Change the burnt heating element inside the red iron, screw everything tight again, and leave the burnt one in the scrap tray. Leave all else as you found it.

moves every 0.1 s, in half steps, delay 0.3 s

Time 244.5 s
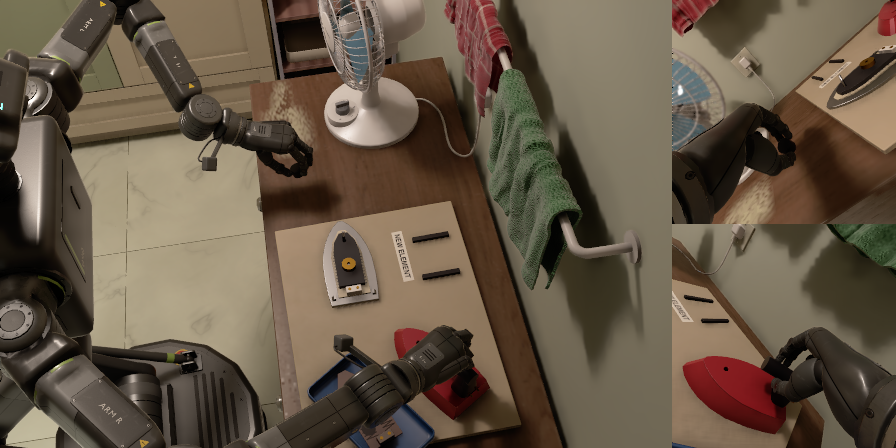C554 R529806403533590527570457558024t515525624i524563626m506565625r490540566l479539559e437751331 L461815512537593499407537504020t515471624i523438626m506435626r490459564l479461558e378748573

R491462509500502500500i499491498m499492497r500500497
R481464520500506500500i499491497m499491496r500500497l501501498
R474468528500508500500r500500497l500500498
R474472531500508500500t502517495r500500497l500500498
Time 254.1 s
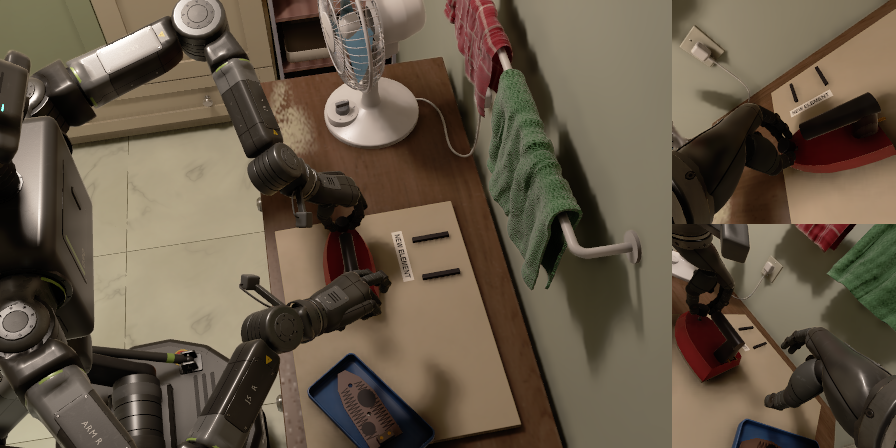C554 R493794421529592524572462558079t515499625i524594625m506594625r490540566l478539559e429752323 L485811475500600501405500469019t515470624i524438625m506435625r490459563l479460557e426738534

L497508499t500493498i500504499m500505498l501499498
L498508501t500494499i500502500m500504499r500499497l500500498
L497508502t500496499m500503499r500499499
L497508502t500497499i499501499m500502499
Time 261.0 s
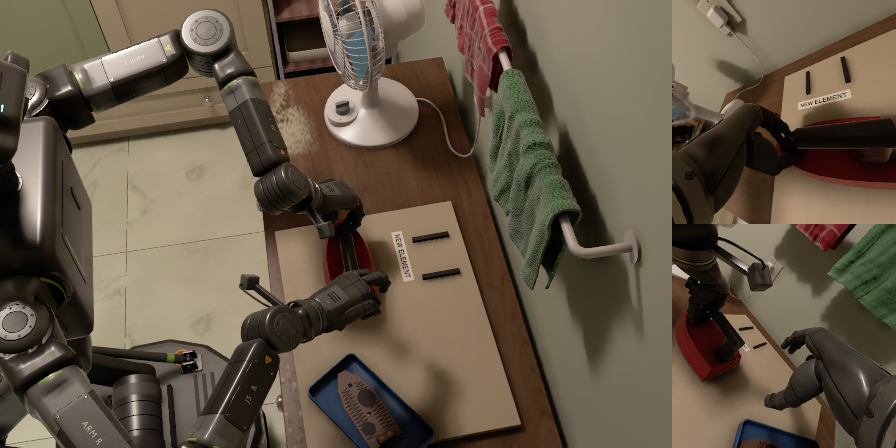C554 R493794421529592524572462558079t515499625i524594625m506594625r490540566l478539559e429752324 L485815475499600501414500450019t515471624i524436625m506437625r490460562l479460556e429741529

L496500500497594499500
L498498501497566499500t500498499i500502499m500501499e487486514
L498496501t500501500i500501500m500501500r500501500l500501501
L498494501500494500500t500501500i500499500m500499500
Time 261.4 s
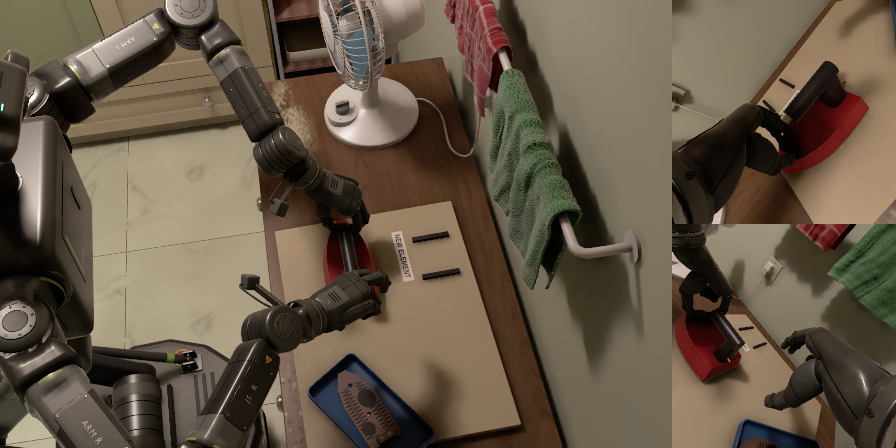C554 R493794421529593524572462558079t515499625i524594625m506594625r490540566l478539559e429752323 L485815475499600501404499527019t515470624i524435626m506437625r490459559l478460554e420739543

L496494500500458500500t500502500i500499500
L496494500500424500500t500503500i500498500m500498500e515522485
L498494501500400500500t500503500i500497500m500498500
L501494502499386498500t500505500i499495500m500494499r500500502l501500502
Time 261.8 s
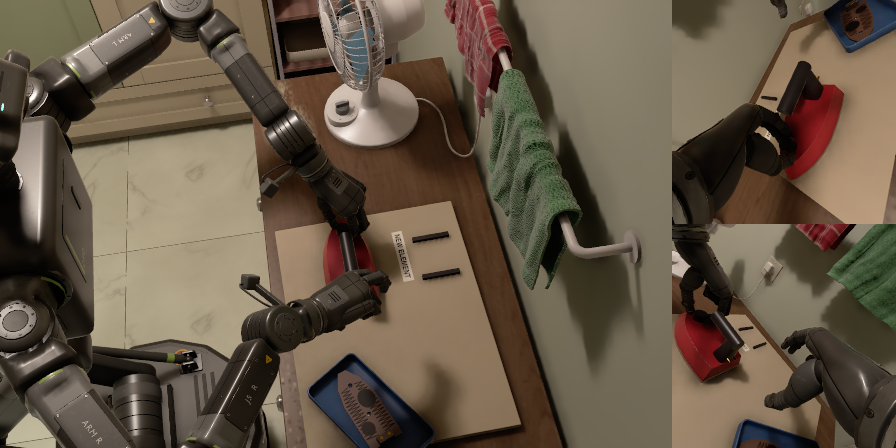C554 R493794421529592524572462558079t515499625i524594625m506594625r490540566l478539559e429752323 L485815475500600501414499551021t515471624i524434626m506436625r490460560l478460554e419737545

L500494500501382497500
L500498500502380499500m500496500r500500502
L498500501500380500500r500500502l500500502e547522405
L497502499500388500500t501495501i500506500m500504501r500500505l500500504
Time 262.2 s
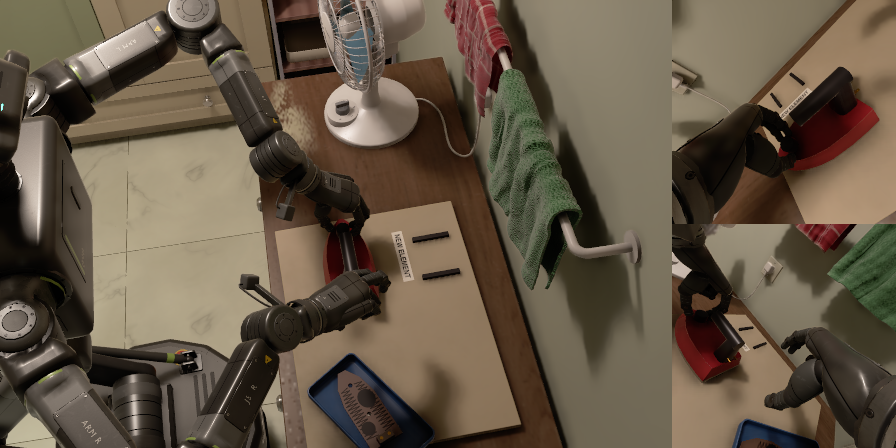C554 R493794421529592524572462558079t515499625i524594625m506594625r490540566l478539559e429752323 L484814475499600500400499492028t514475624i524430626m506432625r490460560l478460555e423741540

L496500500501404502500t501496501m500505500
L496500500501434502500t501496500i500506500m500505500
L497500502501468502500i500501499m500501499
L498498501500490500500t500494498i500502499m500502499r500499498l500500498
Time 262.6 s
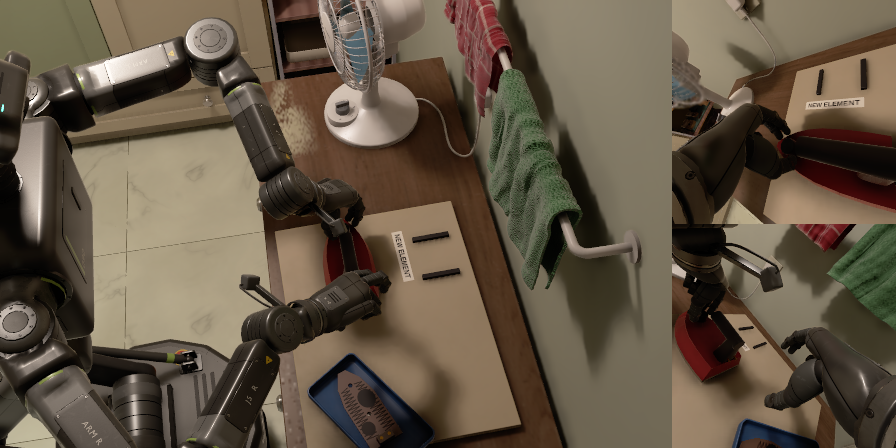C554 R493794421529593524572462558079t515499625i524594625m506594625r490540566l478539559e429752323 L485814475500600499437500422032t514476624i524429626m506429625r490460564l479461558e432745523

L497498504t500494498i500502499r500500497
L499498503500516500500r500500497l501500497e498488508
L499498503500544500500r500500497
L499498503500576500500r500500497l501500498
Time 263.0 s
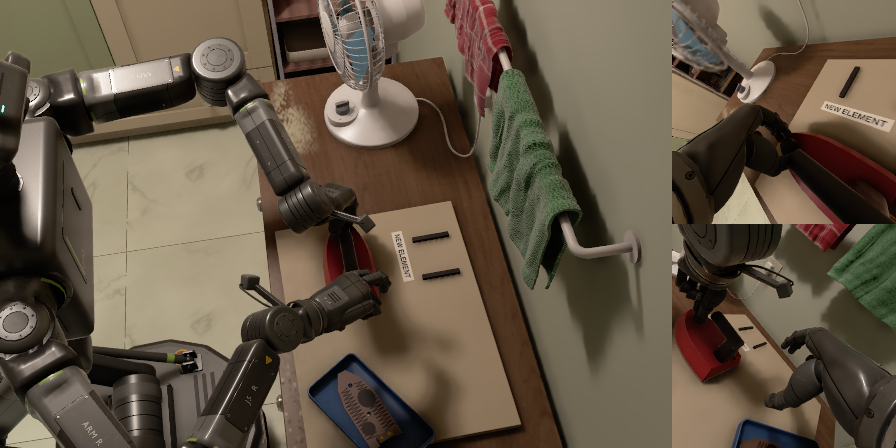C554 R493794421529592524572462558079t515499625i524594625m506594625r490540566l478539559e429752323 L485814475499600500464500407024t515473624i524435625m506433625r490460566l479460560e434749516

L497498504500600500500r500500497l500500498e471476576
L497498504500614500500r500500497l500500498
L497498504499620498500r500499498l500500498e452478594
L497498504499620498500l500499498
